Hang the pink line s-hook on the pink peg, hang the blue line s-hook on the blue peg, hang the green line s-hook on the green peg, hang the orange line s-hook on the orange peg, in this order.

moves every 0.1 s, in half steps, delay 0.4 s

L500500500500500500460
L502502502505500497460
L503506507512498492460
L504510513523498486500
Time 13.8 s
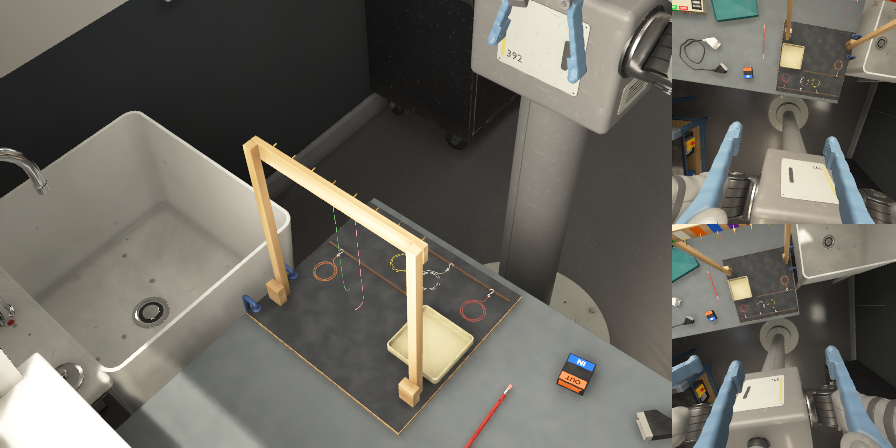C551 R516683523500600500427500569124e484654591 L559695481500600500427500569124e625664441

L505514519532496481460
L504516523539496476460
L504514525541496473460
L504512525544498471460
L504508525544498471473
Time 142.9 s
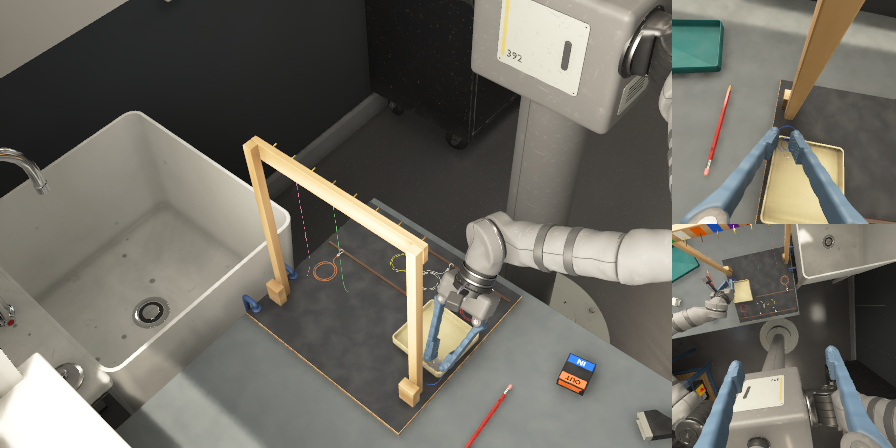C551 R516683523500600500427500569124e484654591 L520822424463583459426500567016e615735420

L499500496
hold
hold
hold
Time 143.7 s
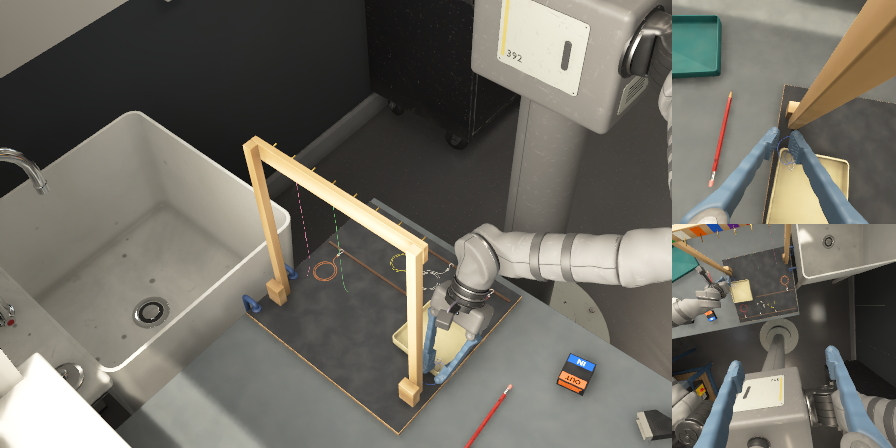C551 R516683523500600500427500569124e484654591 L519822420467587463426500567016e614733420

hold
hold
hold
hold
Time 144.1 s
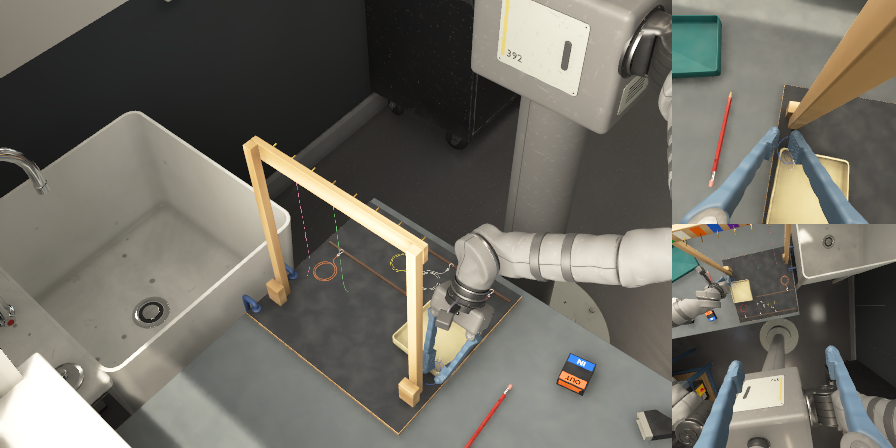C551 R516683523500600500427500569124e484654591 L519822420467587463426500567016e614734420

hold
hold
hold
hold
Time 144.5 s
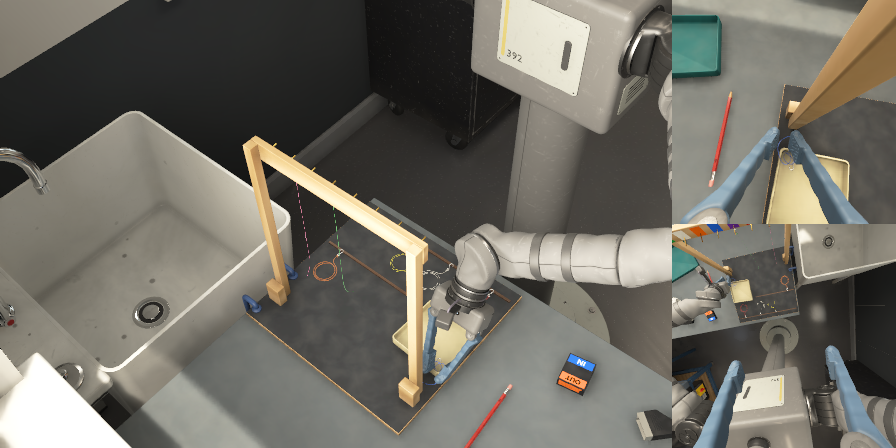C551 R516683523500600500427500569124e484654591 L519822420467587463426500567016e614734420

hold
hold
hold
hold
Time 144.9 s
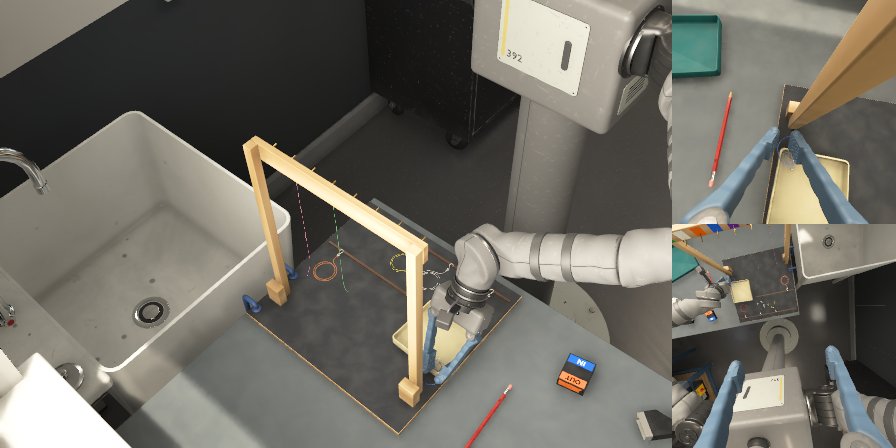C551 R516683523500600500427500569124e484654591 L519822420467587463426500567016e614734420

hold
hold
hold
hold
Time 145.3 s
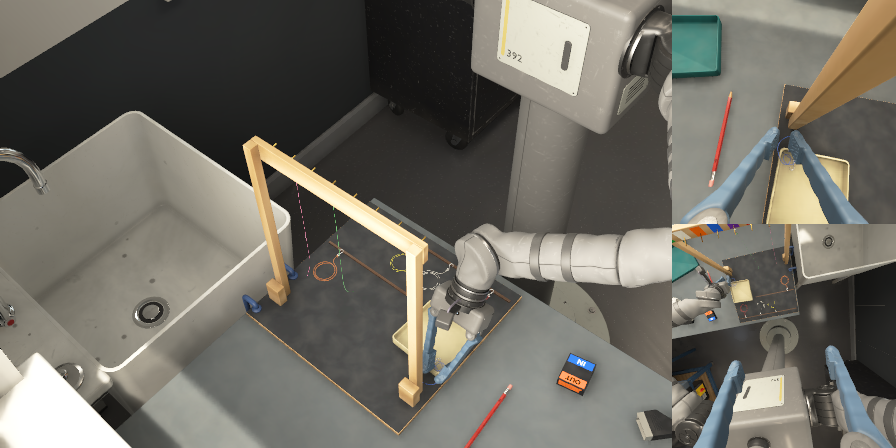C551 R516683523500600500427500569124e484654591 L519822420467587463426500567016e614734420

hold
hold
hold
hold
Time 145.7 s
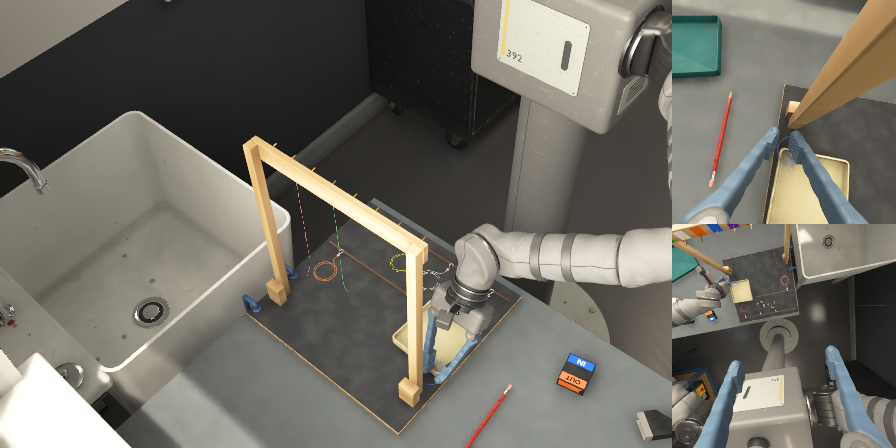C551 R516683523500600500427500569124e484654591 L519822420467587463426500567016e614734420

hold
hold
hold
hold
